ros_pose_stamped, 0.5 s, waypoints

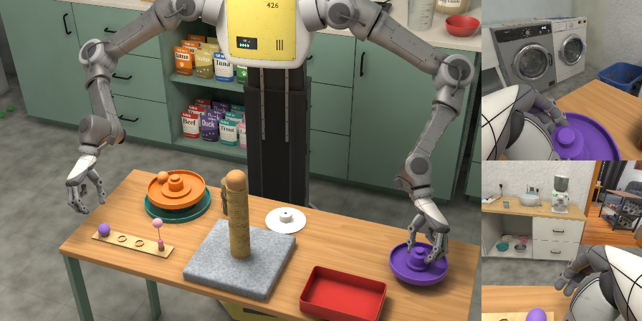R 592 -419 824, 24 37 -90, 86 -50 2, 44, tips 14 20 134, 25 80 136, 7 81 136, -11 44 71. L 576 531 787, 44 -25 -86, -51 -86 -1, 39, tips 14 -23 134, 27 -79 136, 6 -78 135, -11 -45 62. Camera 1925 423 1988, -79 -23 -56, -24 97 -4
right_pose: {position: {x: 0.5922, y: -0.4194, z: 0.8240}, orientation: {x: -0.843, y: -0.488, z: -0.203, w: 0.104}}
right_gripper: {position: 0.0442}
right_thumb: {thumb_x: 0.0136, thumb_y: 0.0204, thumb_z: 0.1341}
right_index: {index_x: 0.0253, index_y: 0.0804, index_z: 0.1355}
right_middle: {middle_x: 0.0068, middle_y: 0.0812, middle_z: 0.1357}
right_ring: {ring_x: -0.0109, ring_y: 0.0439, ring_z: 0.0708}
left_pose: {position: {x: 0.5765, y: 0.5312, z: 0.7867}, orientation: {x: 0.930, y: -0.256, z: 0.254, w: 0.066}}
left_gripper: {position: 0.0394}
left_thumb: {thumb_x: 0.0140, thumb_y: -0.0226, thumb_z: 0.1338}
left_index: {index_x: 0.0267, index_y: -0.0785, index_z: 0.1357}
left_middle: {middle_x: 0.0061, middle_y: -0.0780, middle_z: 0.1348}
left_ring: {ring_x: -0.0112, ring_y: -0.0450, ring_z: 0.0621}

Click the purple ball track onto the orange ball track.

right_pose: {position: {x: 0.5922, y: -0.4195, z: 0.8239}, orientation: {x: -0.843, y: -0.488, z: -0.203, w: 0.105}}
right_thumb: {thumb_x: 0.0131, thumb_y: 0.0202, thumb_z: 0.1341}
right_index: {index_x: 0.0252, index_y: 0.0803, index_z: 0.1356}
left_pose: {position: {x: 0.5591, y: 0.4162, z: 0.8232}, orientation: {x: 0.903, y: -0.341, z: 0.247, w: 0.092}}
left_gripper: {position: 0.0248}
left_thumb: {thumb_x: 0.0180, thumb_y: -0.0657, thumb_z: 0.1168}
left_index: {index_x: 0.0236, index_y: -0.0552, index_z: 0.1293}
left_middle: {middle_x: 0.0056, middle_y: -0.0567, middle_z: 0.1269}
left_ring: {ring_x: -0.0112, ring_y: -0.0460, ring_z: 0.0601}
